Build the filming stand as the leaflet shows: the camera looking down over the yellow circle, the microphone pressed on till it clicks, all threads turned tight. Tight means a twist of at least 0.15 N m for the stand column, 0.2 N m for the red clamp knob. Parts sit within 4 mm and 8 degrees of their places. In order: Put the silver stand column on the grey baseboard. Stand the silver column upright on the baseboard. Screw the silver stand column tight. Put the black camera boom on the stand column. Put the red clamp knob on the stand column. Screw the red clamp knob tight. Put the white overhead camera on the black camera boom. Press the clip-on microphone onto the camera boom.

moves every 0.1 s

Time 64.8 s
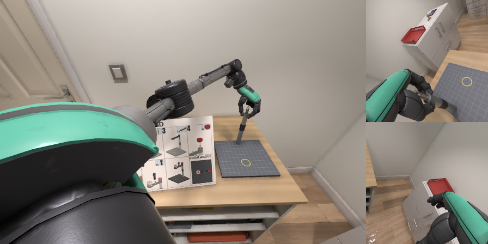C538 R614551230501600500578500562096t515488623i521606624m504606625r487607622l472604602e580528134 L567593386500600500413500549014t516468624i524440625m506438625r490458556l478458551e489547343 E552536

Lt499496499i500502499m500502499r500499500
L502499500500489500500t500501500i500499500m500499500r500501500e483502507
Re500499501 L502500501500474500500t500501500i500498500m500498500r500501500
L500500500500460500500t499500499i500498500m500497500
L500500500500453500500t499501499i500497500m500497500
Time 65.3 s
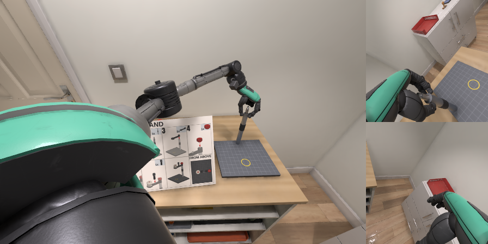C538 R614551230500600500578500562096t515488623i521606624m504606625r487607622l472604602e580528134 L568593386499600501402499521019t516472625i524438625m507437625r490458556l478458551e477549346 E552536

L500499499500450499500
L502499498500450499500
L502500499500449499500
L502500500500447500500i500499500r500500502l500501501
L500499501500446500500
